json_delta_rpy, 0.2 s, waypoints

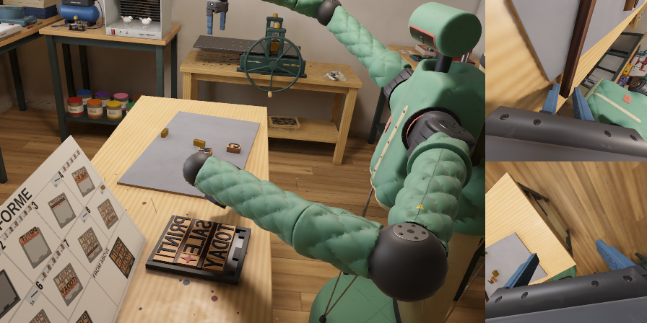R 857 -499 299, 0 0 -100, -22 -98 0, 110. L 572 331 28, -41 -63 -66, -36 -55 75, 26. Base. Camera 456 1272 652, 11 -87 -48, -98 -17 8

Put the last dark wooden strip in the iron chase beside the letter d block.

{"right": {"position": {"x": -0.3, "y": -0.8, "z": -0.1}, "rotation": {"roll": 0.1, "pitch": -0.1, "yaw": 0.9}}, "left": {"position": {"x": 5.0, "y": 8.3, "z": 8.7}}}
